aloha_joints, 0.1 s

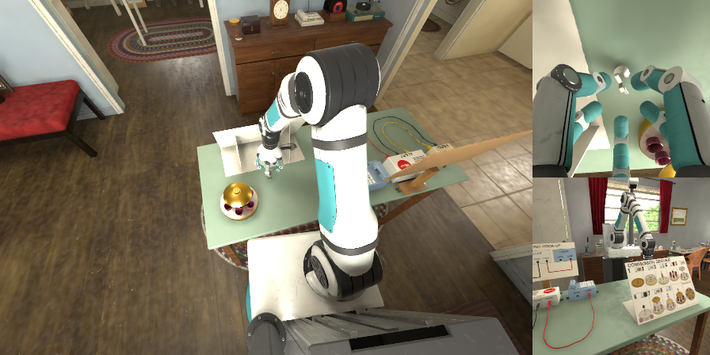R joints -12 31 114 0 35 -115, 528 104 93, 0 0 -100, -60 80 0, 46, tips 0 -31 147, 29 -9 147, 18 25 147, -18 25 147, -29 -10 147. Torso joints 685. Base. Camera 12 180 837, 52 -6 -85, -12 -99 0
[-0.215, 0.538, 1.997, 0.009, 0.606, -2.012, 0.29, 0.000, -0.031, 0.147, 0.029, -0.009, 0.147, 0.018, 0.025, 0.147, -0.018, 0.025, 0.147, -0.029, -0.010, 0.147, 0.685, 0.000, 0.000, 0.000]

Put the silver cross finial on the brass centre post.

[-0.218, 0.538, 1.999, 0.001, 0.601, -2.007, 0.28, 0.000, -0.031, 0.147, 0.029, -0.009, 0.147, 0.018, 0.025, 0.147, -0.018, 0.025, 0.147, -0.030, -0.009, 0.146, 0.685, 0.000, 0.000, 0.000]
